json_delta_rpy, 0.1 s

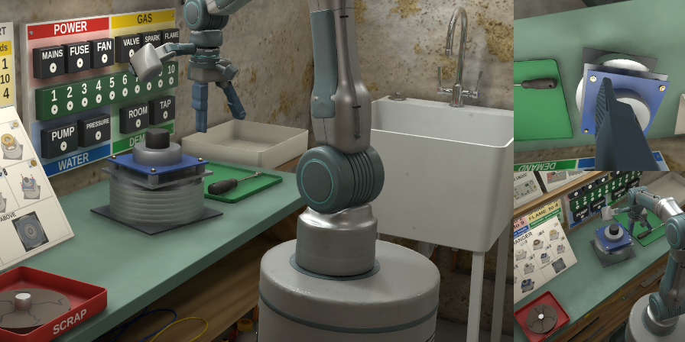R 402 -196 215, 1 0 -100, 51 86 0, 90. Base. Camera -357 1470 632, 34 -90 -27, -93 -36 4

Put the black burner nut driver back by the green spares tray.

{"done": true}
